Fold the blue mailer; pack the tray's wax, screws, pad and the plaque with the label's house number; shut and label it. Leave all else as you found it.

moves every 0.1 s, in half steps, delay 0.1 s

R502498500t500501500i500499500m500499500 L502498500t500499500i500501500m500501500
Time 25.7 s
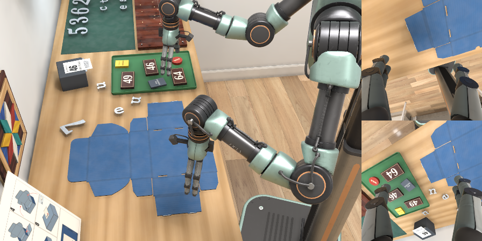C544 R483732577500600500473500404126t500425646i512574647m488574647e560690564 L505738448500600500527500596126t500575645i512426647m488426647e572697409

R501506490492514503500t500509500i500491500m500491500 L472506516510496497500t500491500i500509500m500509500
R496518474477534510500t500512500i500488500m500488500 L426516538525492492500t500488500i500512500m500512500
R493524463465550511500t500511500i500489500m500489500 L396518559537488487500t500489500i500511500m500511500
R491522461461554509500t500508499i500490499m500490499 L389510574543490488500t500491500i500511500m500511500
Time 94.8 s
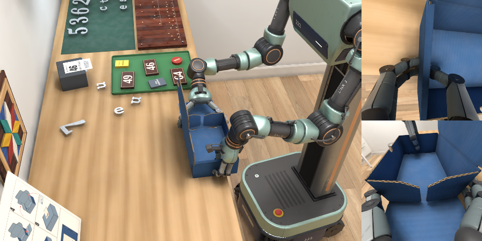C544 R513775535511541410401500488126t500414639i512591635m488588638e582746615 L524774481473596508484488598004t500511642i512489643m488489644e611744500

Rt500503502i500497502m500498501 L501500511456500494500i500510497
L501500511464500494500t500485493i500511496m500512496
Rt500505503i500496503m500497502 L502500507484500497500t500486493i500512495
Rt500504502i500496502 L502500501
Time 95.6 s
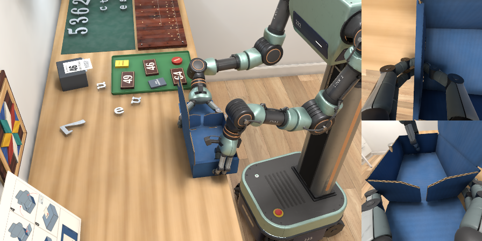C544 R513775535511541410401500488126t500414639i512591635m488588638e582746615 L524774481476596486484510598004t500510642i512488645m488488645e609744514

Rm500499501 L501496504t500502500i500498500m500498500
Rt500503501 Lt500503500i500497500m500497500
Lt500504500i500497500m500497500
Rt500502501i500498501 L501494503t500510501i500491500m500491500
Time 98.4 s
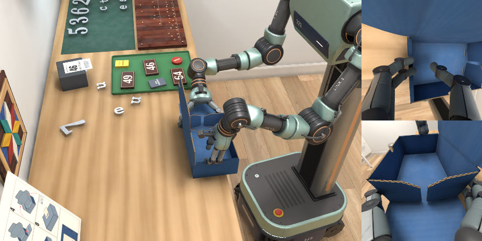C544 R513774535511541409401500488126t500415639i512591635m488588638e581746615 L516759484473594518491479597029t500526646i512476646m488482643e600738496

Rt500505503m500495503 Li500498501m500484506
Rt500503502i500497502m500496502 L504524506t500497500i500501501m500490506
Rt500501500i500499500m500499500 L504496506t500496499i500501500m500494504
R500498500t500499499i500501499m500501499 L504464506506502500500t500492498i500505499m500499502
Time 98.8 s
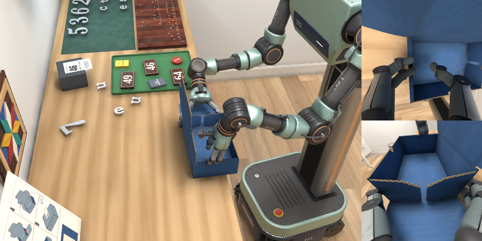C544 R513774535511541409401500488126t500415639i512590636m488587639e581746615 L517759485473595519491478597028t500524646i512476647m488481645e600738496

R498490518t500498498i500504498m500503498 L513454504511524504500t500490497i500508498m500504500
R497478541t500497497i500505497m500504497 L523456506514552509500t500501500i500501500m500499500
R497472554t500493494i500507496m500507495 L534472507517566512500m500498501
R496472558499502497500t500499500i500497502m500496503 L534476507520570517500t500506502
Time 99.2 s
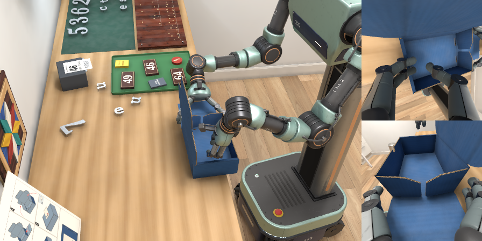C544 R512772540511541410401500488126t500413637i512593634m488590637e581747618 L519752486476592531514472595020t500518644i512481645m488481646e600736491

R501468561501516484500t500508506i500488508m500487508 L534478507522568522500i500498501
R506458565503532465500t500509507i500488508m500488508 L530480510524566525500
R512450567502542454500t500511507i500489507m500487508 L528484518522562528500
R513450570501544452500t500511505i500488507m500489505 L525488525523560533500
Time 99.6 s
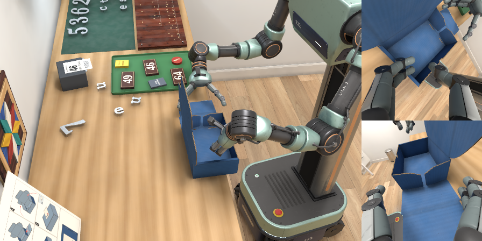C544 R512765553504542409401516503126t500417641i512585640m488581642e584748630 L526748488483582554560465572028t500523645i512478647m488478647e604734481

R511458575497544451500t500510504i500489506m500489504 L524492529526558536500
R510464579495546450500i500489504m500489501 L522492530527556538500
R508468578491544451500t500504501i500490503m500487501 L522492530528552543500
R510468579489544450500t500503500i500488501m500488500 L522494528528548543500
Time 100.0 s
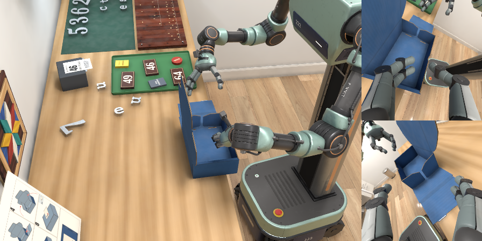C544 R514756568489542410418548532125t500428646i512573646m488568647e591745650 L530746494489567573590476535028t500523645i512478647m488478647e607733478

R510470579485544451500t500505500i500487500m500488500 L515496518520532530500
R511470575483542455500t500510500i500489500m500488500 L506496508508514513500
R508480553487530468500t500510500i500489500m500488500
R503490522t500509500i500488500m500488500
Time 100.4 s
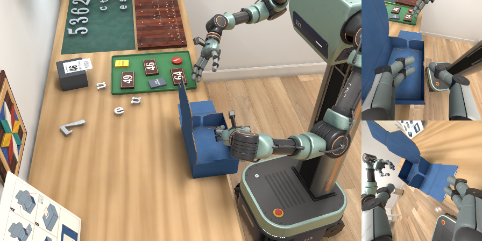C544 R515750584477539411451574546103t500436646i512559647m488553647e594731679 L533745498493557582598489515028t500523645i512478647m488478647e608734478

Rt500508500i500488500m500488500 L503500499
Rt500508500i500489500m500488500
Rt500509500i500488500m500488500
Rt500509500i500488500m500488500
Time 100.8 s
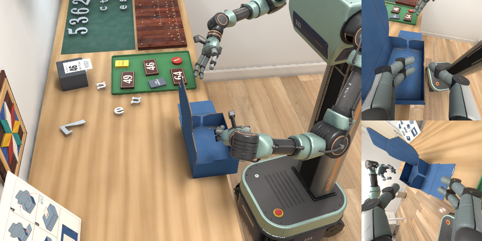C544 R515750585475539411454576546076t500447646i512544647m488538647e594726684 L533745497493557582598489516028t500523645i512478647m488478647e608734478

R504500501t500510500i500488500m500488500
Rt500510500i500488500m500489500 L504498501
Rt500510500i500488500m500495500
Rt500510500i500490500m500495500
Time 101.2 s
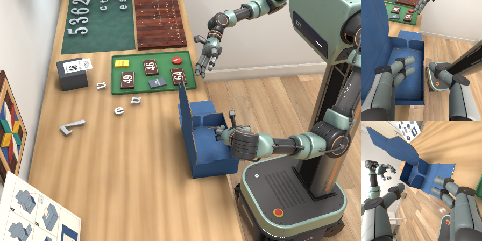C544 R515750585475539411454576546055t500457646i512532647m488526647e594726684 L533745498493557582598489516028t500523645i512478647m488478647e608734478

Rt500512500i500495500
Rt500512500i500496500
Rt500503500i500498500
Rt500505498i500494499m500495499
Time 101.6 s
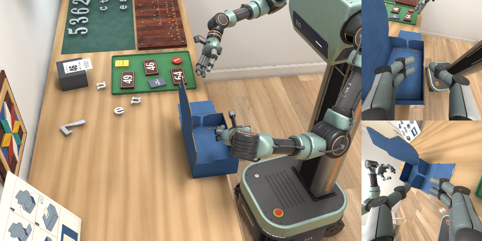C544 R515750585475539411454576546036t500470646i512524647m488523647e594726684 L533745498493557582598489516028t500523645i512478647m488478647e608734478

Rt500503499i500499500m500499500 B499502500
Rt500508498i500496499m500496499 B495509499
Rt500501500i500502500m500502500 B490520497
R508496496t500501500i500500499m500500499 B484532496
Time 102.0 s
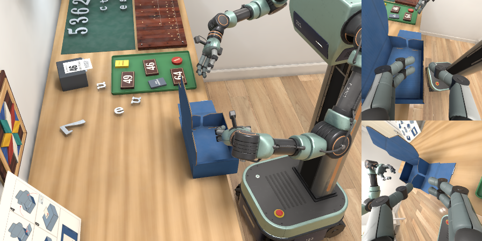C544 R517751583475538411454576546028t500475644i512520646m488520646e597726681 L535745496494557582598489515028t500523645i512478647m488478647e611734475

Rt500501501i500502500m500503500 B479543494
B475551493
Rm500502501 B473556493
B470561493
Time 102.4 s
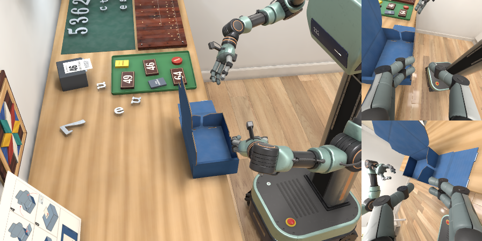C544 R531750571473539412454576547029t500476645i512522646m488522646e609726671 L548745484495557582598489514028t500523645i512478647m488478647e620734464

B470560492
B471559492
B473555493
B476549494
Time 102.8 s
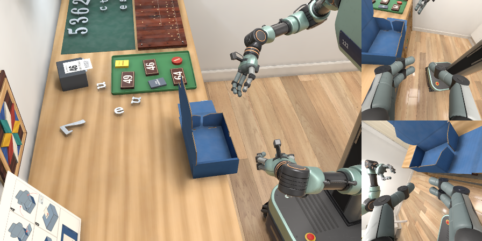C544 R551750553471539412455576548029t500476645i512522646m488523647e631726651 L565745466496557582599489512028t500523645i512478647m488478647e637734445

B479542494
B484533495
B490522497
B495510499
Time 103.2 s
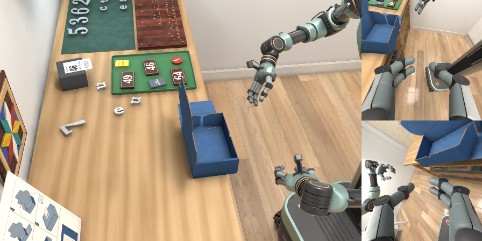C544 R563750541470539413456575549029t500476645i512522646m488523647e646727637 L576745453498557582599489510028t500523645i512478647m488478647e649734431

R498500506
hold
hold
hold
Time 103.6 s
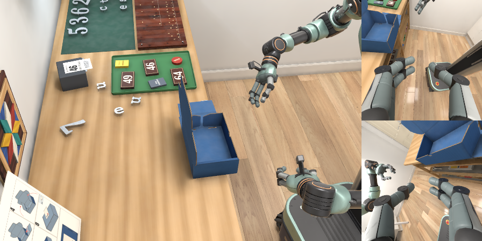C544 R563750541470539413456576549029t500476645i512522646m488523647e648726635 L576745454498557582599489510028t500523645i512478647m488478647e650734429

hold
hold
hold
hold
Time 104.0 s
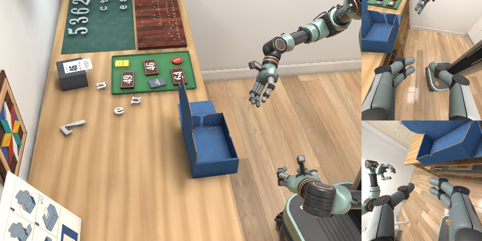C544 R564750541470539413456576549029t500476645i512522646m488523647e648726635 L577745453498557582599489510028t500523645i512478647m488478647e651734429

R480522536491512485500 L468504541508498502500
R461546570483524471500 L435508580512498501500
R447562591477532463500 L413510607504496501500
R444560593475532462500 L411508609490496499500
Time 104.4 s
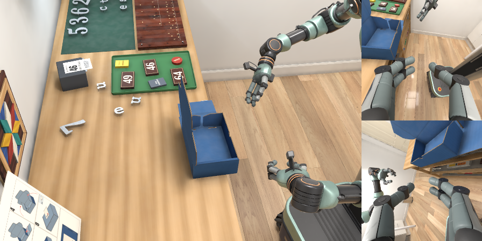C544 R559756549466537413472584547029t500476645i512522646m488523647e647723638 L568746463497552585599489510028t500523645i512478647m488478647e645735435

R449558590474530464500 L416508604490496499500
R452556587474528464500 L417508600494496500500
R451558582472528464500 L420510599498496501500
R450558580470528463500 L423516595499494502500
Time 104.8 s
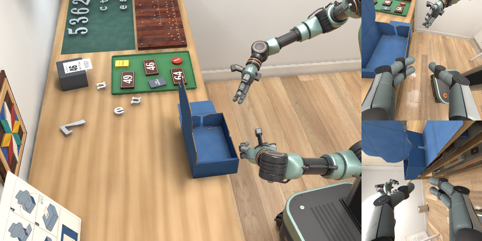C544 R546770570456530415508595530029t500476645i512522646m488523647e644724637 L548749487495557582598489514028t500523645i512478647m488478647e627729457

R450570565470526465500 L438548587
R453580545470526465500 L458580574500496500500
R458586518471522468500 L480574544500496500500
R465586501473520470500 L495546517
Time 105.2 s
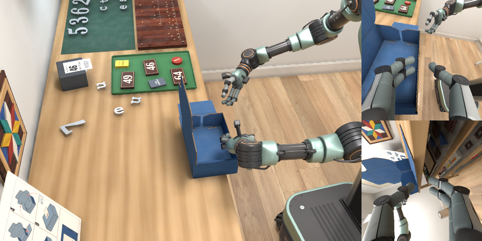C544 R536783580449525418532594508029t500476645i512522646m488523647e638731629 L538760502494557582598489515028t500523645i512478647m488478647e621723464

R475568491479516478500 L501530504
R491532495490508489500 L503532505
R500508500 L503526505
hold
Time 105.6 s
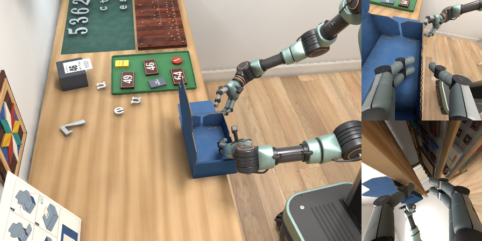C544 R531795579445521419544589493029t500476645i512522646m488523647e629737616 L537768504493557582598489516028t500523645i512478647m488478647e620722465

hold
hold
hold
hold
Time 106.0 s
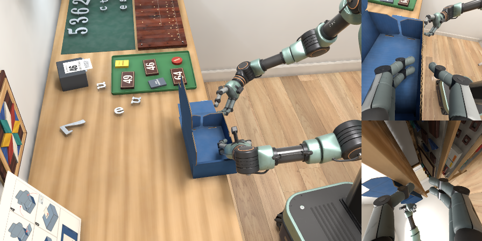C544 R532795579445521419544590494029t500476645i512522646m488523647e629737616 L537768504492557582598489516028t500523645i512478647m488478647e620722465

hold
R501496498 L503498497
hold
hold
hold
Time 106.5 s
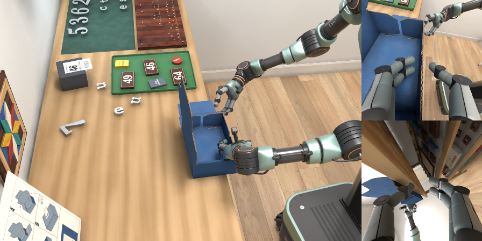C544 R531795579445521419544590494029t500476645i512522646m488523647e629737616 L537768504492557582598489517028t500523645i512478647m488478647e620722465

Lt500495500i500505500m500505500
hold
Lt500495500i500505500m500505500
Lt500495500i500505500m500506500
Lt500495500i500505500m500505500
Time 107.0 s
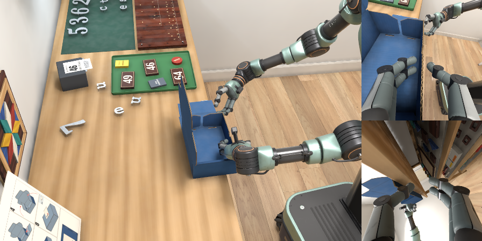C544 R531795579445521419544590494029t500476645i512522646m488523647e629737616 L537768504492557582598489517019t500519645i512482647m488483647e620722465

Lt500495500i500505500m500506500
Lt500495500i500505500m500506500
Lt500495500i500505500m500506500
Lt500495500i500506500m500506500
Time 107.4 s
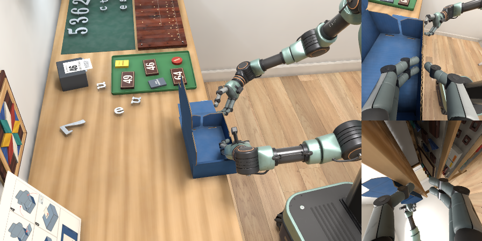C544 R531795579445521419544590494029t500476645i512522646m488523647e629737616 L537768504492557582598489517006t500512645i512488647m488489647e620722465

Lt500495500i500506500m500506500
Lt500499500i500506500m500501499
L502498499t500492496i500505497m500508496
Lt500484491i500510494m500514493
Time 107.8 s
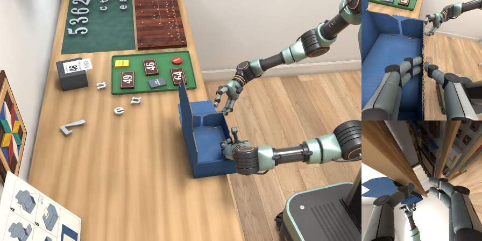C544 R531795579445521419544590494029t500476645i512522646m488523647e629737616 L537768504492557582598489517000t500510646i512493647m488492648e620722465

Lt500478487i500514491m500518491
hold
L506496500i500514493m500518491
Lt500480489
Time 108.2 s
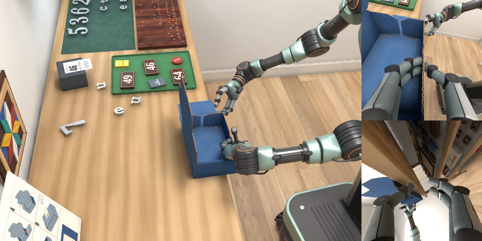C544 R531795579445521419544590494029t500476645i512522646m488523647e629737616 L537768504492557582598490517000t500508645i512494645m488493647e620722465

L506498500
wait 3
R501496496
R492496490
R480496482
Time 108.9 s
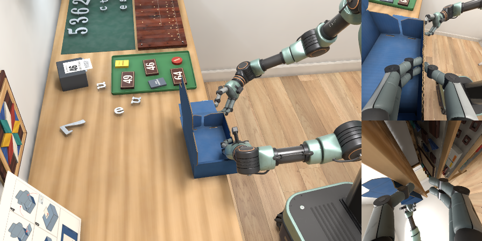C544 R531795579445521419544590494029t500476645i512522646m488523647e629737616 L538768504492557582598490517000t500508645i512494645m488493647e621723465

R475494477
R475488479
R485464488506496500500
R493434496513494499500
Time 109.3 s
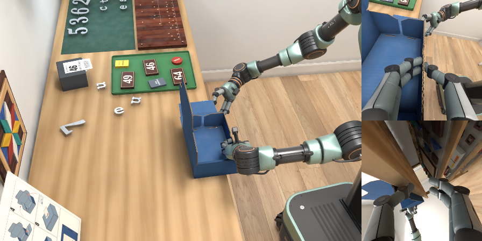C544 R526793575445522419544589494027t500478645i512522646m488523647e625737614 L538768504492557582598490517000t500508645i512494645m488493647e621723465

R495416497519490505500t500496501
R494416492524488511500
R491426487526486517500t500495501
R490436485527484522500
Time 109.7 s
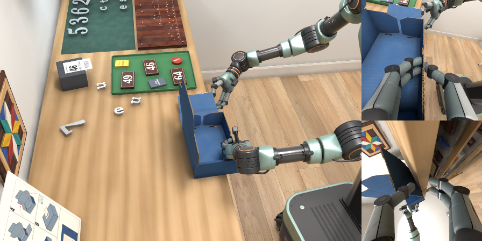C544 R525780574449529419541591507029t500477645i512522646m488523647e629734621 L538768504492557582598490517000t500508645i512494645m488493647e621723465

R489442478525478523500
R488448474523476521500
R490450466522472518500
R488450460521470514500
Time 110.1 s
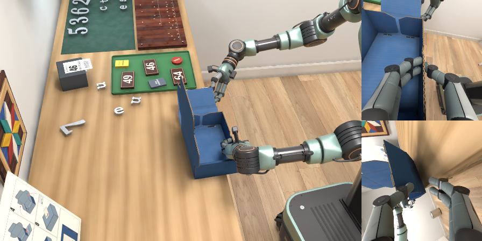C544 R523769571456537418525593528030t500475645i512522646m488523647e626731625 L537768504492557582598490517000t500508645i512494645m488493647e621723465

R489456449519468505500
R485460438518466501500
R485468434519464499500
R485476434519464497500
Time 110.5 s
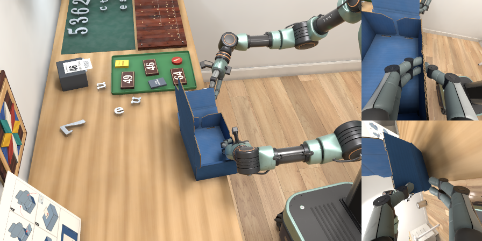C544 R520761561472546416511589545030t500475645i512522646m488523647e616731618 L538768504492557582598490517000t500508645i512494645m488493646e621723465

R485486434519464499500t500499501
R484494436518464501500 Li500513494
R484494442522468502500
R484494450526472503500
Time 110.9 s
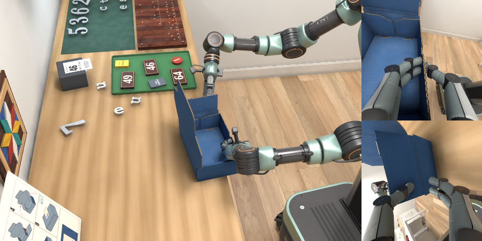C544 R517758548494557418498582557031t500475646i512522646m488523647e600729602 L538768504492557582598489517000t500508645i512494646m488493646e621723465

R491494471520484503500t500500499
Rt500500499
R504500499502500501500t500499500
hold
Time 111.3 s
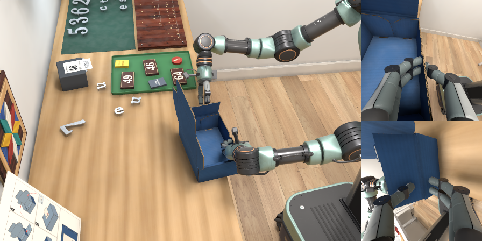C544 R515758541503567426489574566029t500477645i512522646m488523647e592725592 L537768503492557582598489517000t500508645i512494646m488493646e621723465

hold
R493502481508492502500
R484506467515484506500
R484506459523482508500
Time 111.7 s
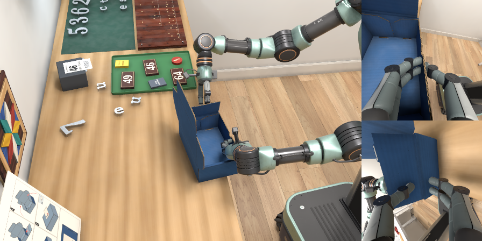C544 R514758541504568427488573567029t500476645i512522646m488523647e591724591 L538768504492557582598490517000t500508645i512494646m488493646e621723465

R491514464528488510500t500499501i500501501
R499518471533496515500t500503499i500498500m500497499
R506520479534504519500t500507498i500496499m500494498
R510520486535508524500t500510497i500493498m500492498
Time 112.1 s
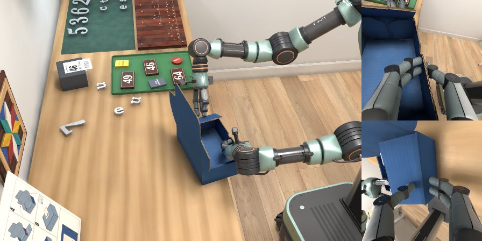C544 R512761534503582443476556579028t500477645i512522646m488522646e589723579 L538768504492557582598489517000t500508645i512493646m488494646e621723465

R509518490535510526500t500510497i500493498m500493498
R505514495535508526500t500514495i500490497m500491497
R505510497535506524500t500507498i500496499m500495499
R504510499536504522500t500503500i500500501m500498501 Lt500479488m500516492
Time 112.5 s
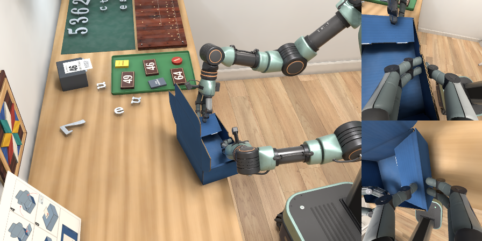C544 R512764533485592463472532591015t500483643i512514644m488516644e597730571 L538768504492557582598490517000t500508645i512493646m488494646e621723465

R504512499534502521500t500500501i500503501m500500501
R502514501527492522500t500500501i500501500
R501516502522482525500t500499500i500500499m500500499
R499518504519476524500i500499499
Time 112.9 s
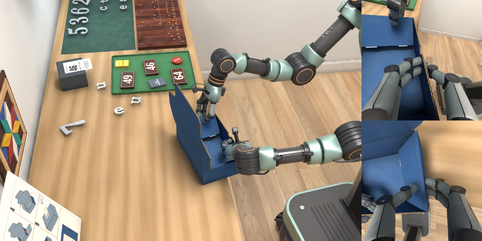C544 R512765532471594481467509594015t500484643i512515645m488516645e604733564 L538768504492557582598490517000t500508645i512493646m488494646e621723465

R499522502520478520500
R501532498521496506500t500499501i500501500m500502500
R503542495520516493500t500498501i500502500m500503500
R503536495516520488500t500498500
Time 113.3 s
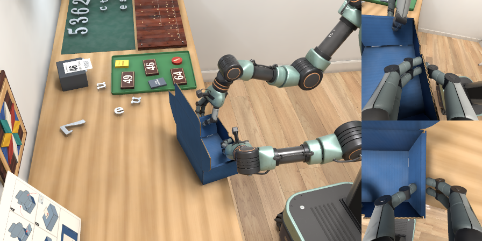C544 R512768532463592488457495590017t500481643i512515644m488516644e607735561 L538768504492557582598490517000t500508645i512493646m488494646e621723465

R502526499509510490500t500496502i500505502m500504502
R501512504503502495500t500501501i500501502m500500502
R500504508499500496500t500507499i500497500m500496500
R500500508501508496500t500516495i500489497m500489497
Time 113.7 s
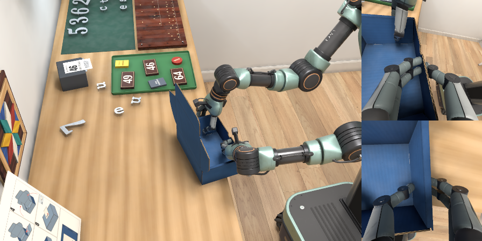C544 R512774532469595498464491593026t500477645i512519646m488520646e605733557 L537768504492557582598489517000t500508645i512493646m488494646e621723465

R502500507505516495500t500522491i500485494m500485494
R501500504507516498500m500488495
R499500504502508499500t500521491i500486495m500487495
R498498506494502498500t500520492m500486495
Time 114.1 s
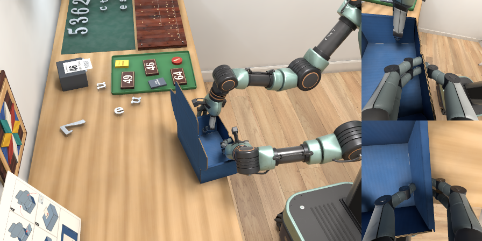C544 R513774532473596501471490595019t500480644i512516645m488517645e604731556 L537768504492557582598490517000t500508645i512493646m488493646e621723465

R497498510488502497500
R497498510483502495500
R497498510481502495500 Lt500483491i500510496m500513494
R498496508477500494500t500519492i500489496m500488495 Lt500494498i500504499m500504499
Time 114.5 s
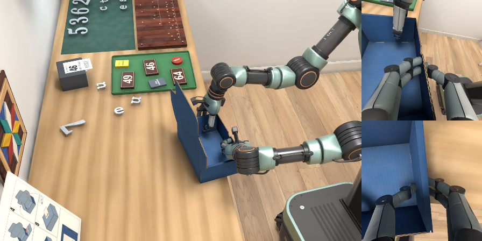C544 R512774533476597493472500596012t500484644i512512644m488513644e602731561 L537768504492557582598490517000t500508645i512493646m488493646e621723465

R498496506477500494500 Lt500501500i500499500m500499500
R501494504483500495500t500516493i500491498m500489497 Lt500502500i500498500m500498500
R501496502496500501500i500492498 Lt500503499i500497499m500497499
R503498497523500508500t500515493m500489497 Lt500504500i500496500m500496500
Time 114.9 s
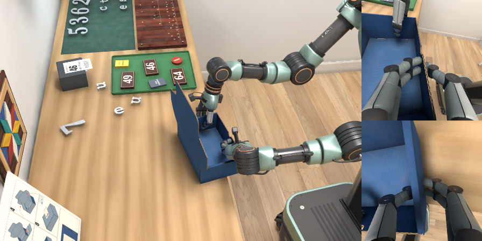C544 R512774534479596482472512595004t500488643i512508643m488510643e600731566 L538768504492557582598489517001t500510646i512492646m488492647e621723465

R505498491544500514500t500517492i500491497m500489496 Lt500512500i500487500m500487500
R505496491536500512500m500488496
hold
Rt500514494m500489496
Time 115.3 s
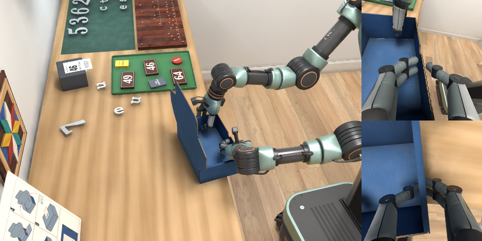C544 R512774533473596501472491595004t500489643i512509645m488510644e603731557 L538768503492557582598489516020t500519646i512482646m488482647e621723465

Rt500510496i500492497m500492497
hold
hold
Rm500491496
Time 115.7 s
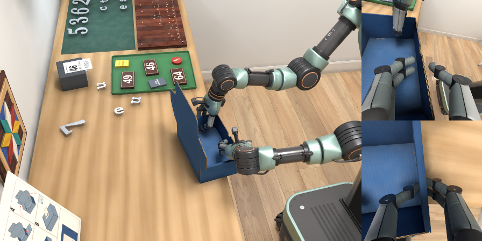C544 R512774534472596502472490595004t500488644i512510645m488510645e603731557 L538768504492557582598489517027t500523645i512478646m488478647e621723465

L503486497
L506462493
R495498495500508500500 L507446488
R481498485500518500500 L510440486
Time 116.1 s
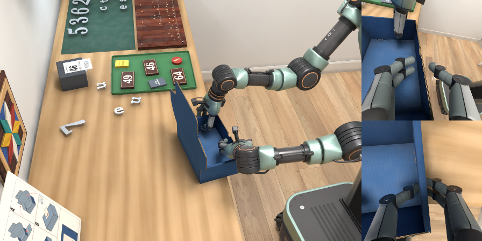C544 R512774534472596502472490595004t500488644i512509645m488510645e603731557 L538765503492557582598489517028t500523645i512478646m488478647e621724465

R471498478500526500500 L522442479500498500500t500499500m500501500
R468498479500526500500t500512495i500492497m500489496 L548450467500496500500t500494498i500503499m500505499
R472498482500522500500t500511495m500490496 L571458457500492500500t500498500i500500501m500501500
R477496486t500505498i500497499m500496498 L590454449500490500500t500494498i500504499m500505498
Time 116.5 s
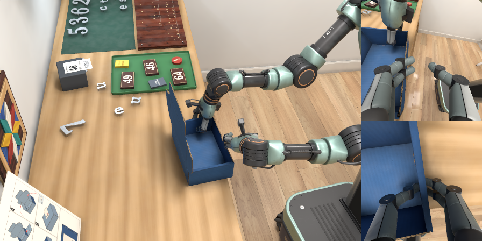C544 R506774530473596507488490599004t500488644i512509645m488511645e596723553 L544753497490557581598490519023t500520645i512479646m488480646e630732465

R482494491500498500500t500499500i500501500m500501500 L600448444500490500500t500501501i500502501m500500501
R488494497500492500500t500498500i500502500m500502500 L607444440501490498500t500497499i500503499m500503499
Rt500497500i500503500m500503500 L608442438502488499500t500502501i500499501m500499501
R498476501496498501500t500496500i500503500m500504500 L608444438502488501500i500500501
